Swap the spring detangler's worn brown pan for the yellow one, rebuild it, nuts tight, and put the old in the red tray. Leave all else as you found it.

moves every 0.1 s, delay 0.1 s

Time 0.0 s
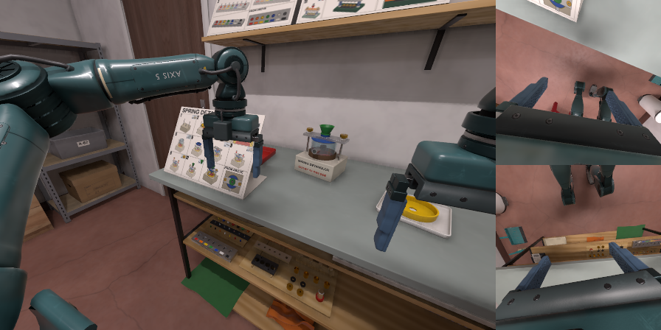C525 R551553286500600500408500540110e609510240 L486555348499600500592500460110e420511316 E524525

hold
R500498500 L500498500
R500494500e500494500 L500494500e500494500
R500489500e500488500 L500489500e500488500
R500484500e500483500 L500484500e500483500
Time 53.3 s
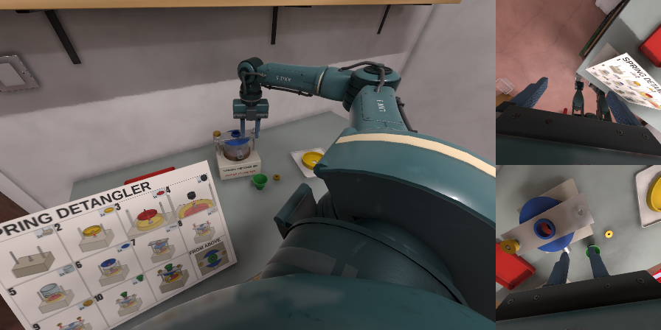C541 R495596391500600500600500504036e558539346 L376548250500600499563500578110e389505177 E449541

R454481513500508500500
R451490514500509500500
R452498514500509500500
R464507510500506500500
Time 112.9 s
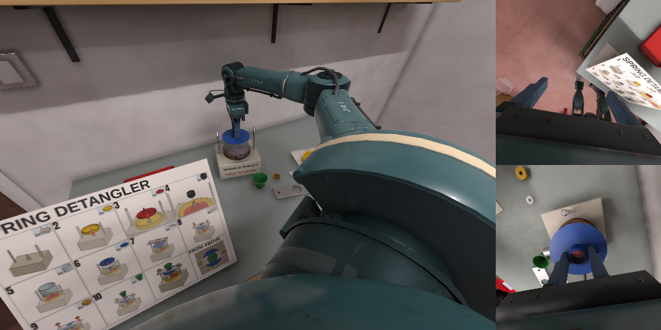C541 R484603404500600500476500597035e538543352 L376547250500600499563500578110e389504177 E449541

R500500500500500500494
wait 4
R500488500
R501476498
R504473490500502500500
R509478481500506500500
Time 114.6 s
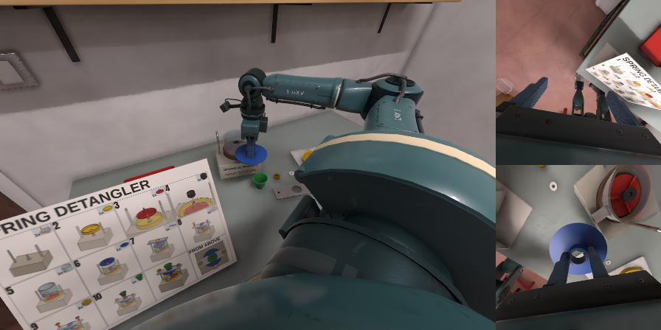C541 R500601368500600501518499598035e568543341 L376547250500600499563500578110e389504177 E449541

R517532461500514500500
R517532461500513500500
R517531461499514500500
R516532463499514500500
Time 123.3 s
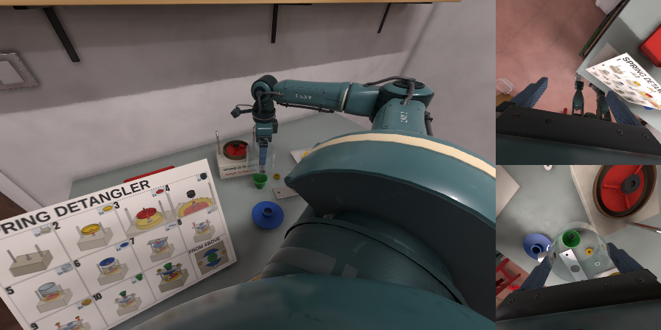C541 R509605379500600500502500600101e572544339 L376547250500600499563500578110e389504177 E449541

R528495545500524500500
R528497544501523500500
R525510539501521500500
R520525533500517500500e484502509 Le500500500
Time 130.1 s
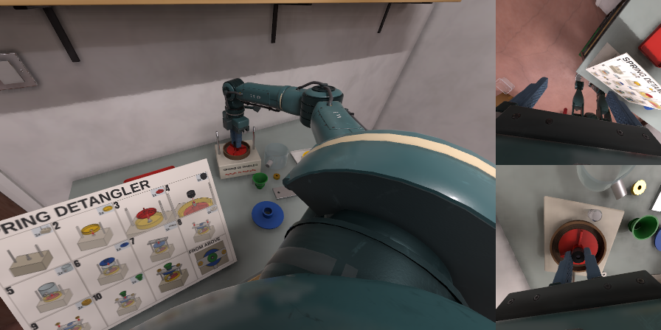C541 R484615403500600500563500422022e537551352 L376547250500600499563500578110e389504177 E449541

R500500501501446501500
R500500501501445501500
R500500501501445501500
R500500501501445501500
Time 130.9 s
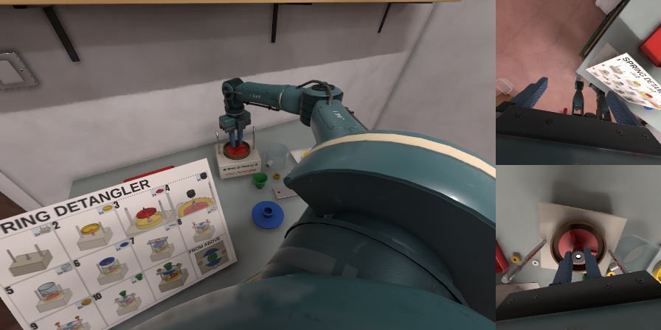C541 R484615403501600500574499568022e537550352 L376546250500600499563500578110e389504177 E449541

R500500501500445501500
R500500501500446501500e500498500
R500500500500446501500
R500500500500446501500
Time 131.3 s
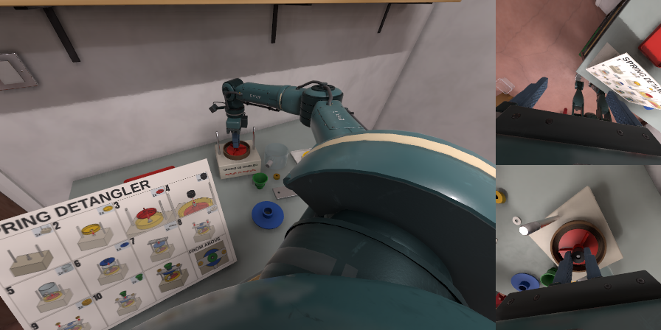C541 R484615403501600500500500600022e537550352 L376547250500600499563500578110e389505177 E449541

R500500500500445501500
R500500500500445501500
R500500500500445501500
R500500500500446501500
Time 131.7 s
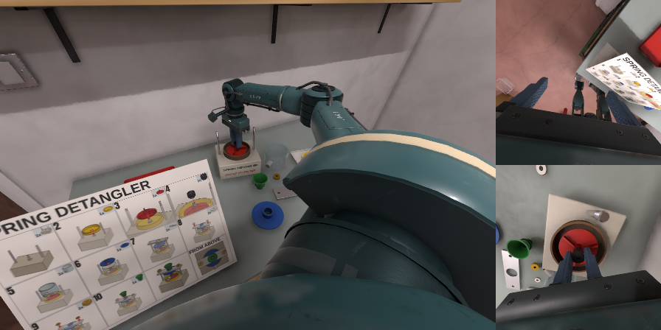C541 R484615403501600500426501568022e537550352 L376547250500600499563500578110e389505177 E449541

R500500500500446501500
R500500500500445501500
R500500500500445501500e500498501
R500500500500449501500
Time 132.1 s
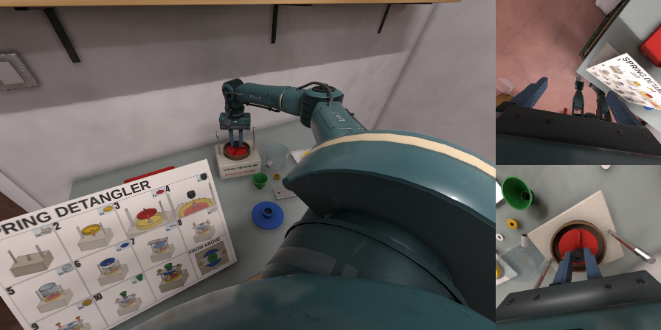C541 R484615403501600501400501492022e538551351 L376547250500600499563500578110e389504177 E449541

R500500500500468501500
hold
hold
R500500500499500501500
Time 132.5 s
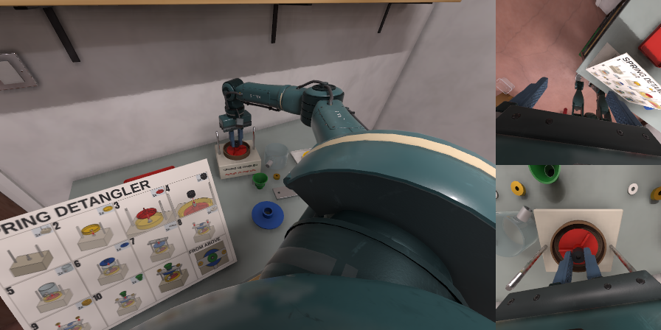C541 R484615403501600500411501455022e538550352 L376547250500600499563500578110e389504177 E449541

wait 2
R500500500500503501510
R500500500500510501509
R500500500499527500500
R499500500499545500500
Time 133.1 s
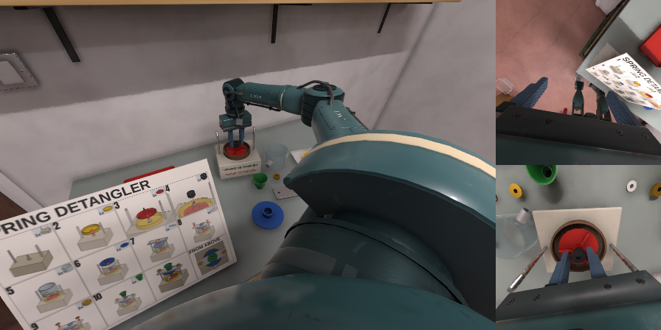C541 R484615403500600501408500461031e538550351 L376547250500600499563500578110e389504177 E449541

R499500500499553500500
R500500500500555500500
R500500500500556500500
R500500500500555500500e501496500
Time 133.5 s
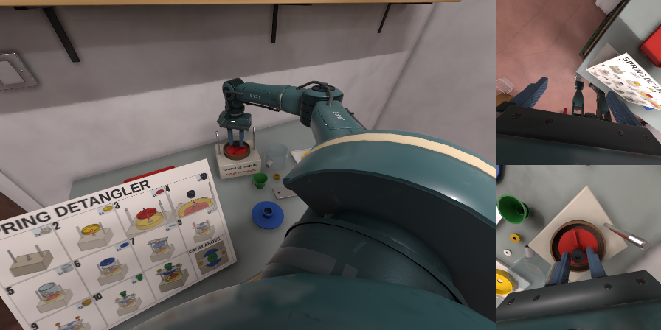C541 R484615403500600500406500534031e537550352 L376547250500600499563500578110e389504177 E449541

R500500500499555500500
R500499500499555500500
R500500499500555500500
R500500500500555500500
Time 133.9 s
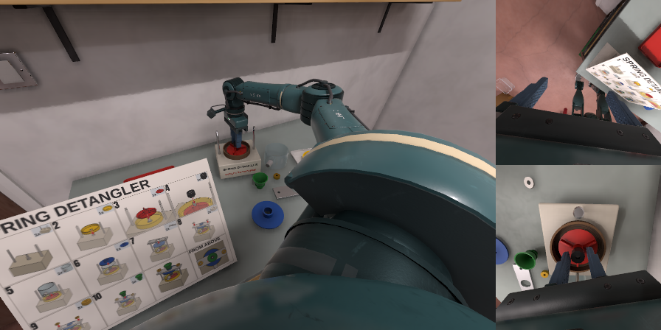C541 R484614403500600500462500593031e537549352 L376546250500600499563500578110e389504177 E449541

R500500500500555500500
R500500500499555500500
R500500500499555500500
R500500500500556499500
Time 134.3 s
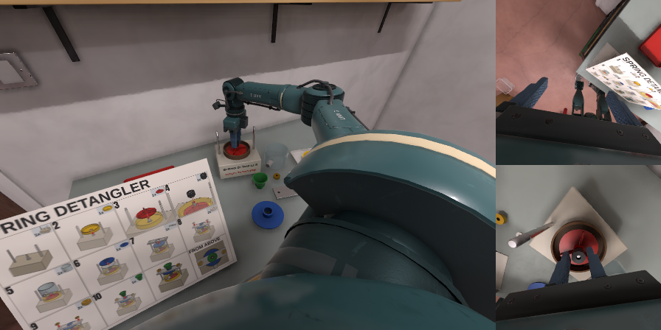C541 R484614403500600500543500590031e538550352 L376546250500600499563500578110e389504177 E449541

R500500500500556499500
R500500500500555500500
R500500500500555500500e499497501
R500500500499555500500
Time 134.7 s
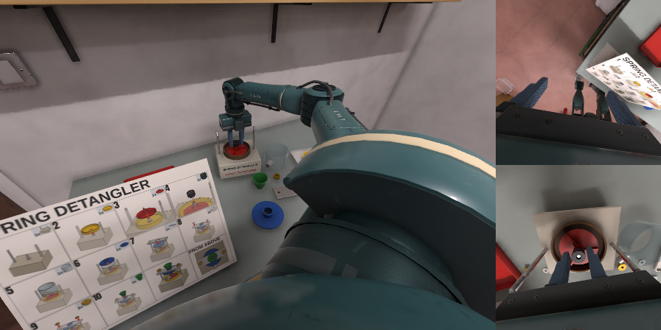C541 R484615403500600500596500528031e538550351 L376546250500600499563500578110e389504177 E449541

R500500500499555500500
R500501500499555500500
R500500500500555500500
R500500500500555499500
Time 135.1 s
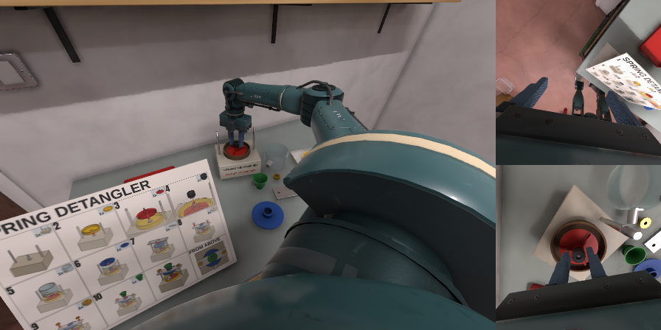C541 R484615403500600500585500447031e538550351 L376547250500600499563500578110e389504177 E449541

R500500500499555499500
R500500500499555500500
R500500500500555500500
R500500500500551500486
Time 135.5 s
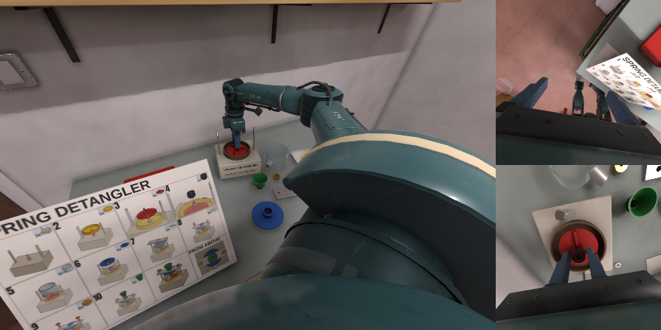C541 R484615403500600500518500402031e538550351 L376547250500600499563500578110e389504177 E449541

R500500500500529500500
R500500500500502500500
R500500500500475500500
R500500500500455500500e500496500
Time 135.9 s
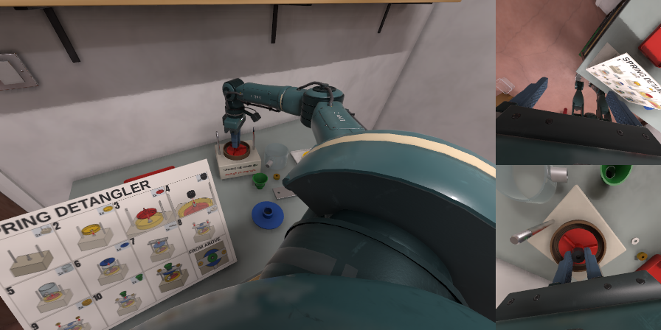C541 R484615403500600500475500403023e538551351 L376547250500600499563500578110e389504177 E449541

R500500500500446500500
R500500500500444500500
R500500501501444500500
R500500501501445501500
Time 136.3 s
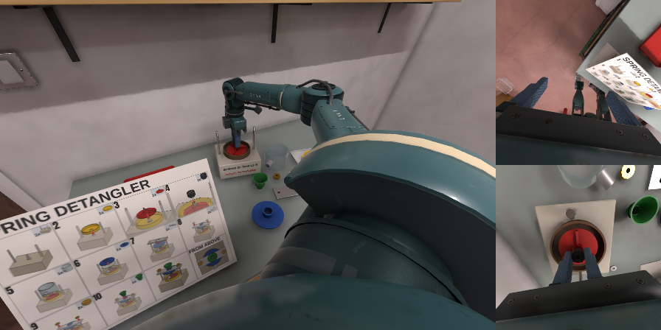C541 R484615403500600500548500412023e537550352 L376546250500600499563500578110e389504177 E449541

R500500501501445501500
R500500501501445501500
R500500501501445501500
R500500501501445501500
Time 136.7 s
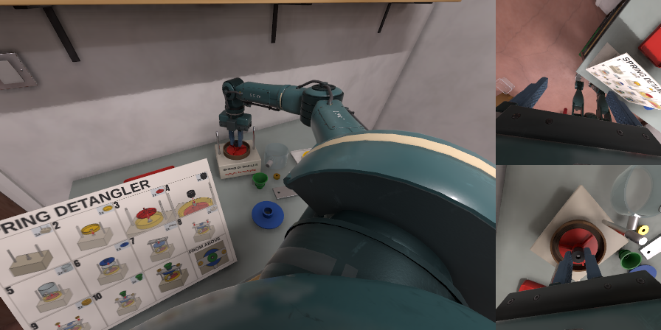C541 R484615403501600499597499477023e537550352 L376546250500600499563500578110e389504177 E449541

R500500501501445501500
R500500501501444501500
R499500501501444501500e501498500
R499500501500445501500
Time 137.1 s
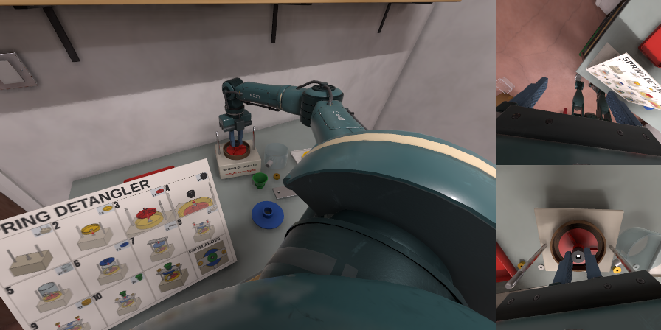C541 R484615403501600500582499557023e537550352 L376546250500600499563500578110e389504177 E449541

R499500501500445501500
R499500501500445502500
R499500501500445502500
R499500500500445501500
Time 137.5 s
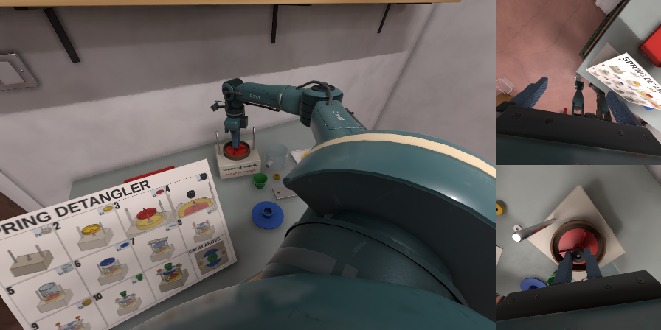C541 R485615403501600500513500599023e537550352 L376547250500600499563500578110e389504177 E449541

R499500500500444501500
R499500500500444501500
R499500500500445501500e502496499
R499500500500445501500
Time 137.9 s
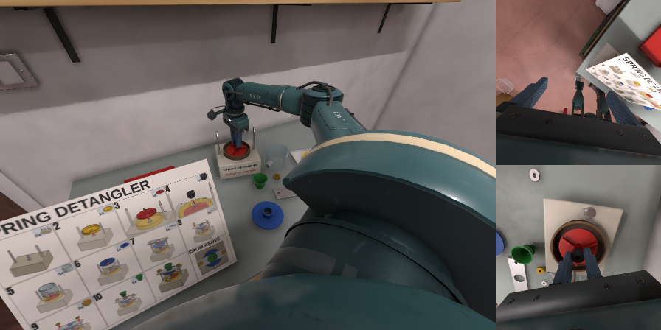C541 R484615403501600500435501576023e537551351 L376547250500600499563500578110e389504177 E449541

R499500500500445501500
R499500500500445501500
R500500500500444501500
R500500500500448501500
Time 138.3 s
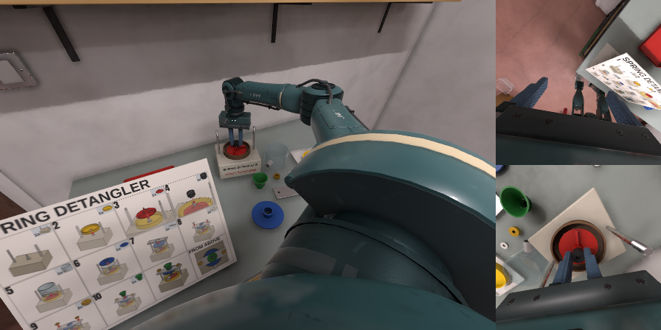C541 R484614403501600500400501503023e537549352 L376546250500600499563500578110e389504177 E449541

R500500500500468501500
R500500500500489501500
hold
hold
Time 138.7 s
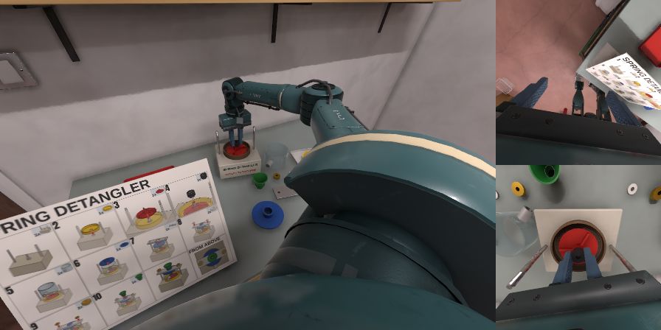C541 R484614403501600500411501455023e537549352 L376546250500600499563500578110e389504177 E449541

R500500500500503501510
R500500500500510501509
R500500500500528501500
R500500500500545500500
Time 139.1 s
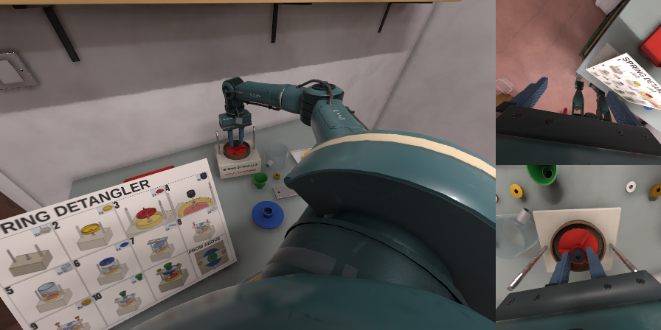C541 R484614403500600500408500461031e537550352 L376546250500600499563500578110e389504177 E449541

R500500500499553500500
R500500500499555500500
R500500500500556500500e501498500
R500500500500555500500
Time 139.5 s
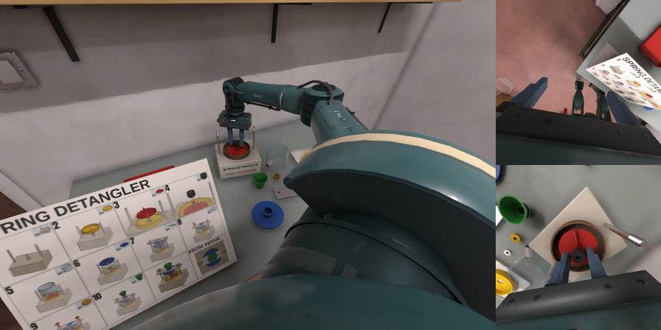C541 R484614403500600500406500534032e538550352 L376546250500600499563500578110e389504177 E449541

R500499500500555500500
R500500500499555500500
R500500500499555500500
R500500500500556500500
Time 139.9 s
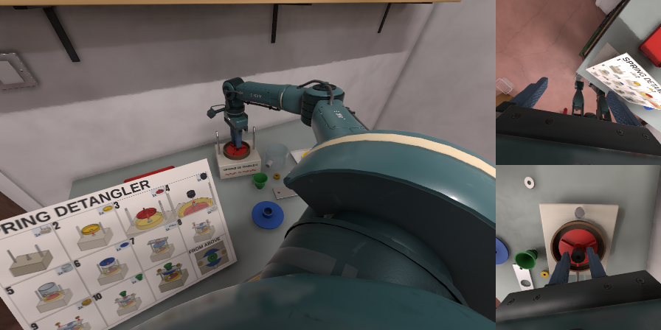C541 R484614403500600500462500592032e538550352 L376547250500600499563500578110e389504177 E449541

R500500500500555499500
R500500500499555500500e500496500
R499500500499555500500
R500500500500555500500
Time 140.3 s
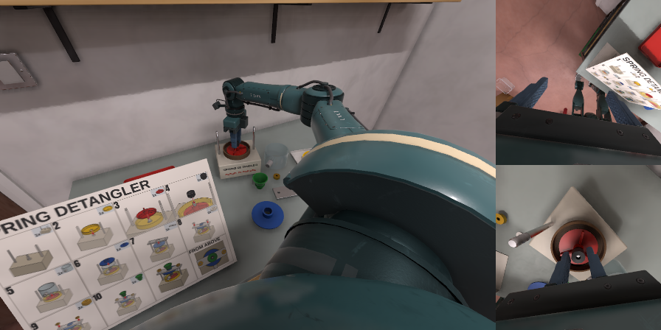C541 R484615403500600500543500590032e538550352 L376547250500600499563500578110e389504177 E449541

R500500500500555499500
R501500500499555499500
R500500500499555500500
R500500500500556500500
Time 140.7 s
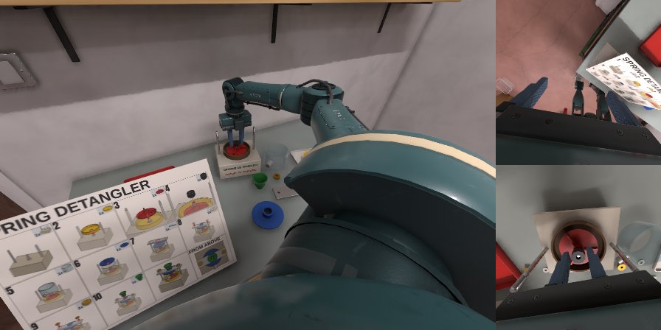C541 R484614403500600500596500528032e537549352 L376547250500600499563500578110e389504177 E449541

R500500500500556500500
R500500500500555500500
R500500500499555499500
R500500500499555500500
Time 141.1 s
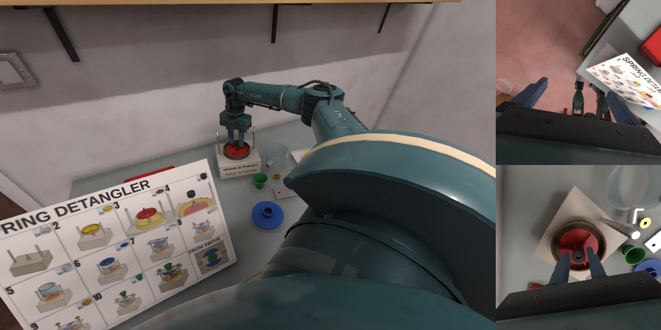C541 R484614403500600500585500447032e538550351 L376547250500600499563500578110e389504177 E449541

R500500500500555500500
R500500500500555499500
R500500500499555500500e500496500
R500500500499551500486
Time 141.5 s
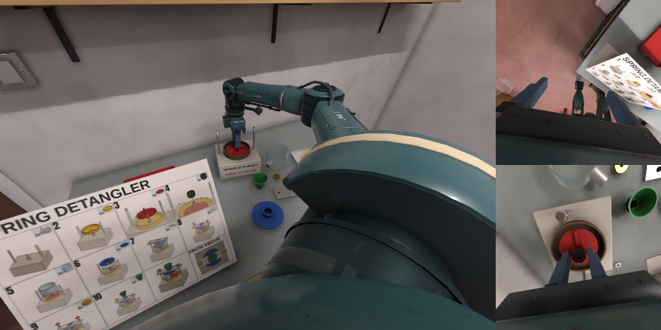C541 R484614403500600500518500402032e538550351 L376547250500600499563500578110e389504177 E449541

R500499500500529500500
R500500499500502500500
R500500500500475500500
R500500500500454500500
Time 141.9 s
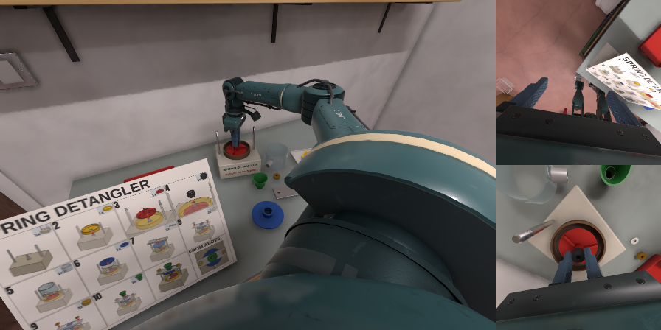C541 R484614403500600500475500403023e538549352 L376546250500600499563500578110e389504177 E449541

R500500500500446500500
R500500500500445500500
R500500500501445501500
R500500501501445501500
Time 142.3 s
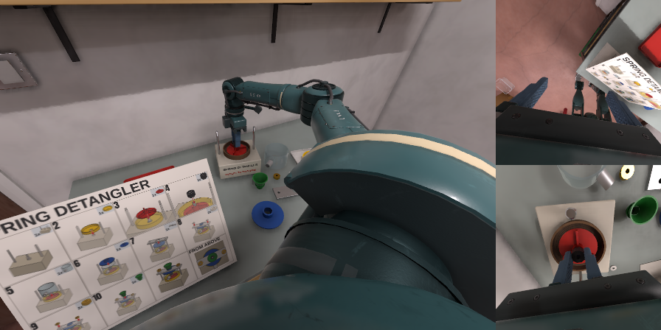C541 R484614403500600500548500412023e537550352 L376546250500600499563500578110e389504177 E449541

R500500501501444501500
R500500501501444501500
R500500501501445501500
R500500501501445501500
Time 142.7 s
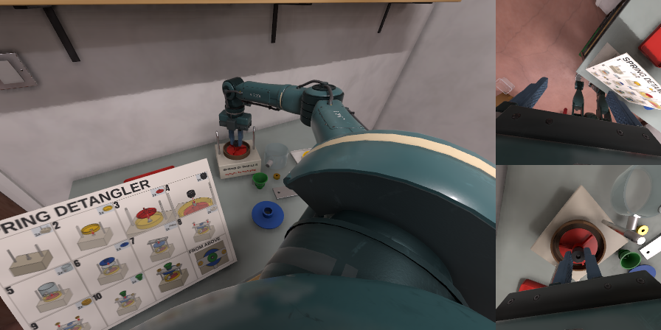C541 R484614403500600500597499477023e537550352 L376546250500600499563500578110e389504177 E449541

R500500501501445501500e500497501
R499500501501445501500
R499500501501445501500
R499500501500445501500
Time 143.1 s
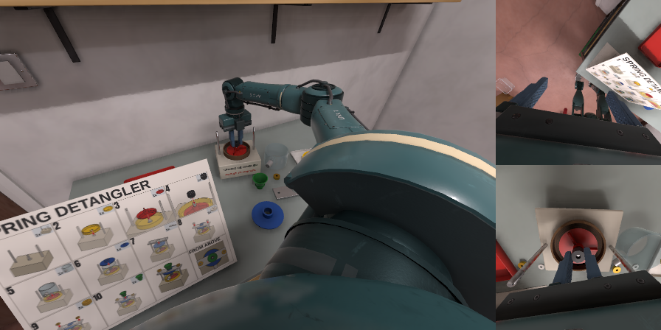C541 R484614403501600500582499557023e537550352 L376547250500600499563500578110e389504177 E449541

R499500501500445501500
R499500501500444502500
R499500500500444502500
R499500500500445501500
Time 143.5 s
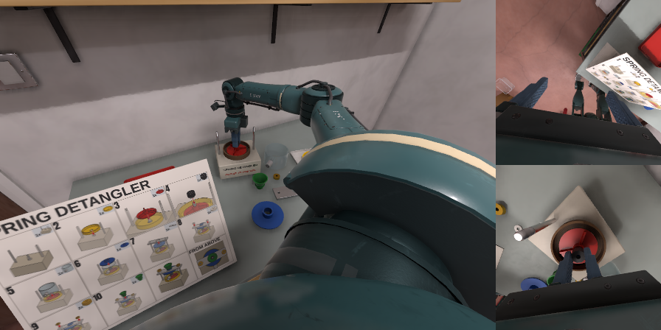C541 R484614403501600500513500599023e537550352 L376547250500600499563500578110e389504177 E449541

R499500500500445501500
R499500500500445501500
R499500500500445501500
R499500500500445501500e500498500
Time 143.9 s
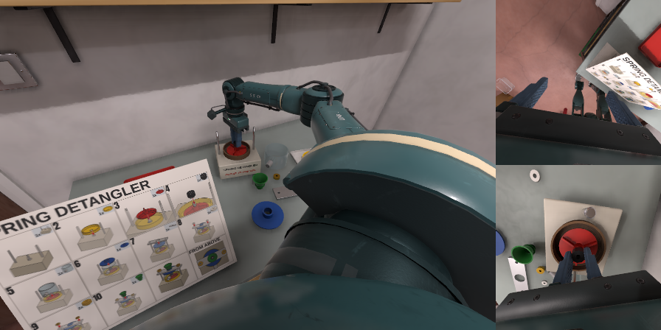C541 R484614403501600500435501576023e537550352 L376547250500600499563500578110e389504177 E449541

R499500500500444501500
R499500500500444501500
R499500500500445501500
R500500500500449501500
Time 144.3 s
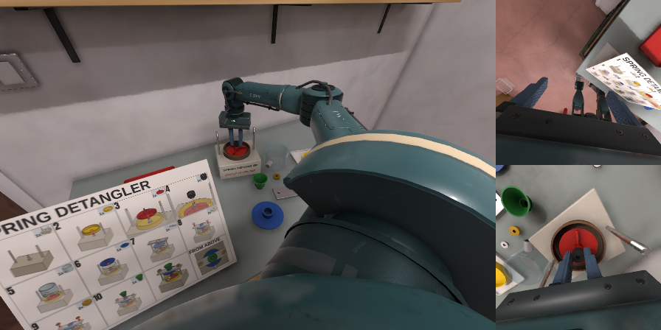C541 R484614403501600500400501502023e537550352 L376547250500600499563500578110e389505177 E449541

R500500500500468501500
R500500500500489501500
R500500500500498501500
hold
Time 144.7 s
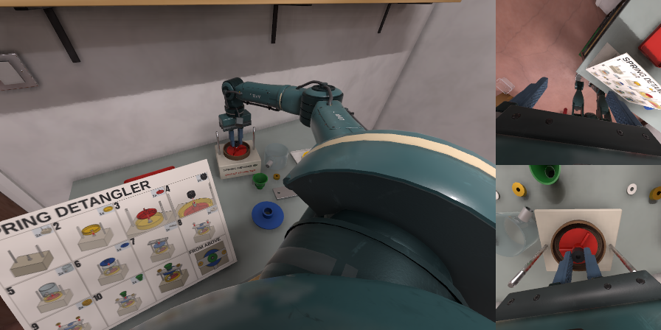C541 R484614403501600500411501455023e537550352 L376547250500600499563500578110e389505177 E449541

R500500500500501501510
R500500500500503501509
R500500500500509501500
R500501500500527500500
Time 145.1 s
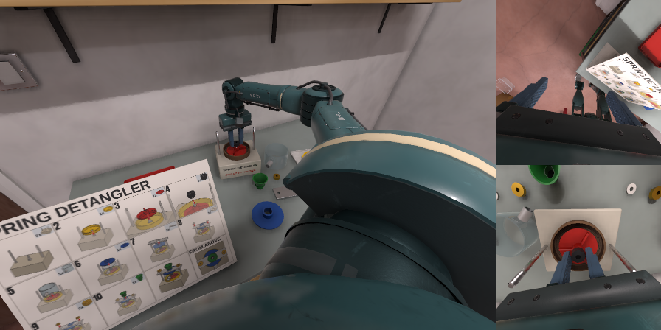C541 R484614403500600500410500456032e537550352 L376547250500600499563500578110e389505177 E449541

R500501500499546500500
R500500500499554500500e500497500
R500500500500555500500
R500499500500555500500
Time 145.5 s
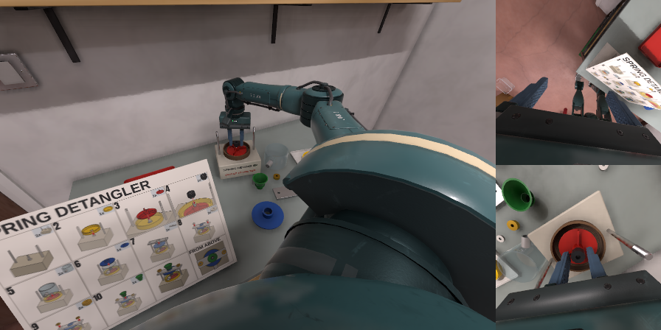C541 R484614403500600499401500514032e537550352 L376547249500600499563500578110e389504177 E449541

R500500500500555500500
R500500500500555500500
R500500500499555500500
R500500500499555500500
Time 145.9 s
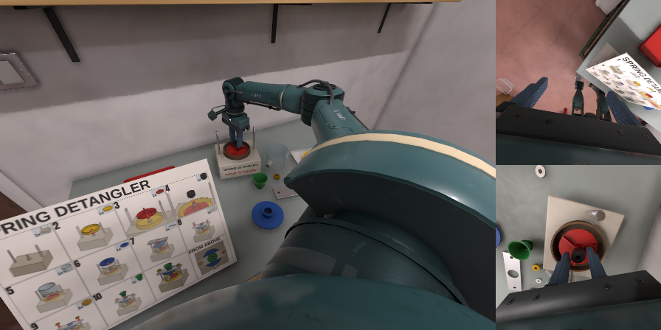C541 R484614403500600500444500583032e538550352 L376547250500600499563500578110e389504177 E449541

R500500500500555500500
R500500500500555499500
R500500500499555500500
R499500500499555500500e499497500
